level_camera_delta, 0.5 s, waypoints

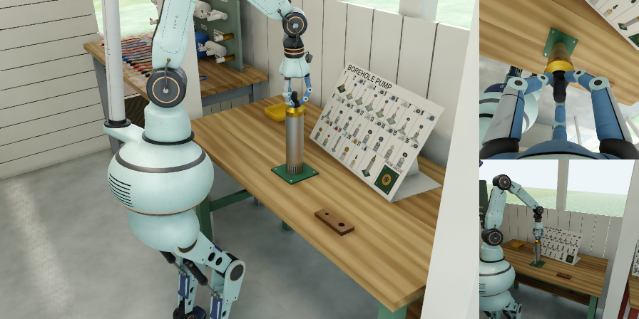R 141 614 1469, 0 100 0, 40 0 -92, 22, tips 0 -18 146, 18 8 146, -15 12 146. Base. Camera 880, -3 49 87, 100 6 0

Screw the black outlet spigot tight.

R501499500500560500486t500521489i470492483m516479487 B500500500
